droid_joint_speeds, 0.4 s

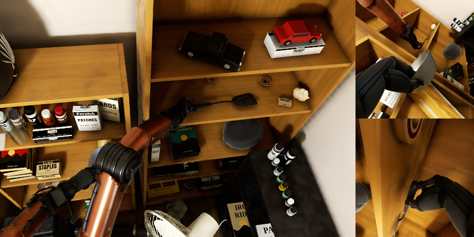R joints 58 25 -30 83 -5 -8 -50, 99 -854 1144, -52 -63 -57, 77 -64 0, 2, tips 13 32 105, 19 62 109, 5 31 74, -9 36 47. L joints -71 56 -15 103 -56 -44 32, 215 -402 1125, -2 -56 -83, 16 82 -55, 0, tips 13 -34 104, 19 -44 106, 5 -43 105, -9 -46 101. Torso joints 204. Camera -170 -172 2214, 23 -48 -85, -82 -57 10

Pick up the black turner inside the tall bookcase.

[-0.04, -0.05, -0.06, 0.12, -0.04, -0.17, -0.07, 1.00, 0.000, 0.000, 0.000, 0.000, 0.000, 0.000, 0.000, 0.000, 0.000, 0.000, 0.000, 0.000, 0.00, 0.00, 0.00, 0.00, 0.00, 0.00, 0.00, 1.00, 0.000, 0.000, 0.000, 0.000, 0.000, 0.000, 0.000, 0.000, 0.000, 0.000, 0.000, 0.000, 0.000]
